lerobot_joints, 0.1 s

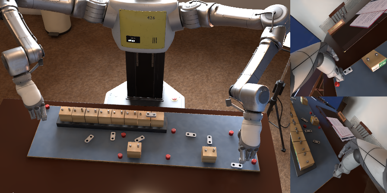R joints 108 87 -108 112 105 -39 6, 639 -350 137, 0 0 -100, 82 57 0, 14, tips 16 29 122, 18 72 124, 7 47 80, -11 44 71. L joints 99 79 -112 101 73 -34 52, 733 406 86, 5 0 -100, -100 7 -5, 16, tips 16 -29 122, 18 -74 124, 7 -47 80, -11 -43 71. Torso joints 502. Base. Camera 1442 102 1116, -69 -5 -72, -7 100 1
{"right_j1.pos": 108.5, "right_j2.pos": 87.3, "right_j3.pos": -108.3, "right_j4.pos": 111.9, "right_j5.pos": 105.5, "right_j6.pos": -38.9, "right_j7.pos": 5.5, "right_grip.pos": 13, "right_thumb_x.pos": 16.2, "right_thumb_y.pos": 29.4, "right_thumb_z.pos": 122.2, "right_index_x.pos": 17.8, "right_index_y.pos": 72.2, "right_index_z.pos": 123.9, "right_middle_x.pos": 6.8, "right_middle_y.pos": 47.0, "right_middle_z.pos": 80.3, "right_ring_x.pos": -10.6, "right_ring_y.pos": 43.7, "right_ring_z.pos": 71.2, "left_j1.pos": 99.3, "left_j2.pos": 78.9, "left_j3.pos": -111.9, "left_j4.pos": 100.8, "left_j5.pos": 72.6, "left_j6.pos": -34.2, "left_j7.pos": 52.3, "left_grip.pos": 15, "left_thumb_x.pos": 16.1, "left_thumb_y.pos": -28.6, "left_thumb_z.pos": 121.8, "left_index_x.pos": 17.5, "left_index_y.pos": -74.1, "left_index_z.pos": 123.6, "left_middle_x.pos": 6.6, "left_middle_y.pos": -47.2, "left_middle_z.pos": 80.4, "left_ring_x.pos": -10.8, "left_ring_y.pos": -43.4, "left_ring_z.pos": 71.4, "t1.pos": 502.2, "forward.pos": 0.0, "left.pos": 0.0, "turn_left.pos": 0.0}

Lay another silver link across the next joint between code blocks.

{"right_j1.pos": 108.5, "right_j2.pos": 87.3, "right_j3.pos": -108.3, "right_j4.pos": 111.8, "right_j5.pos": 105.5, "right_j6.pos": -38.9, "right_j7.pos": 5.5, "right_grip.pos": 14, "right_thumb_x.pos": 16.2, "right_thumb_y.pos": 29.2, "right_thumb_z.pos": 122.3, "right_index_x.pos": 17.7, "right_index_y.pos": 72.3, "right_index_z.pos": 124.0, "right_middle_x.pos": 6.7, "right_middle_y.pos": 47.0, "right_middle_z.pos": 80.6, "right_ring_x.pos": -10.6, "right_ring_y.pos": 43.6, "right_ring_z.pos": 70.4, "left_j1.pos": 97.8, "left_j2.pos": 78.7, "left_j3.pos": -111.8, "left_j4.pos": 100.9, "left_j5.pos": 70.6, "left_j6.pos": -33.3, "left_j7.pos": 53.9, "left_grip.pos": 15, "left_thumb_x.pos": 15.6, "left_thumb_y.pos": -28.0, "left_thumb_z.pos": 121.9, "left_index_x.pos": 17.2, "left_index_y.pos": -73.8, "left_index_z.pos": 123.4, "left_middle_x.pos": 6.2, "left_middle_y.pos": -47.6, "left_middle_z.pos": 80.3, "left_ring_x.pos": -10.9, "left_ring_y.pos": -43.4, "left_ring_z.pos": 71.5, "t1.pos": 502.1, "forward.pos": 0.0, "left.pos": 0.0, "turn_left.pos": 0.0}
